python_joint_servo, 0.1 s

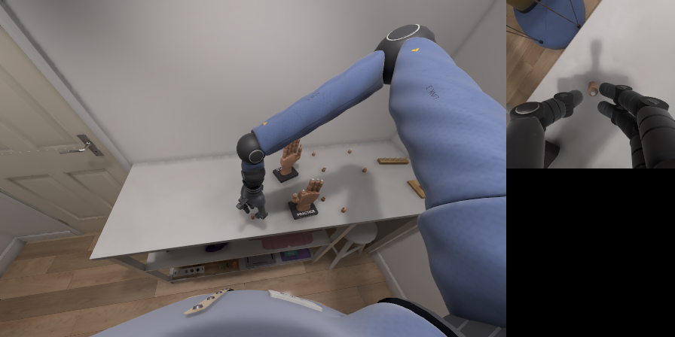R joints 101 14 -120 128 -62 -8 153, 492 13 922, 0 0 -100, 68 73 0, 22, tips 0 -23 177, 15 22 178, -15 22 178. Torso joints 794. Base. Camera 136 -1 1607, 67 3 -75, 4 -100 0
arm.servo_j([1.760, 0.241, -2.092, 2.240, -1.083, -0.136, 2.664])
arm.gripper.move(0.022)
arm.move_thumb(0.000, -0.023, 0.177)
arm.move_index(0.015, 0.022, 0.178)
arm.move_middle(-0.015, 0.022, 0.178)
torso.move(0.794)
base.move(0.000, 0.000, 0.000)

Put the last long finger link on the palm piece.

arm.servo_j([1.757, 0.241, -2.094, 2.238, -1.083, -0.139, 2.663])
arm.gripper.move(0.023)
arm.move_thumb(0.000, -0.023, 0.176)
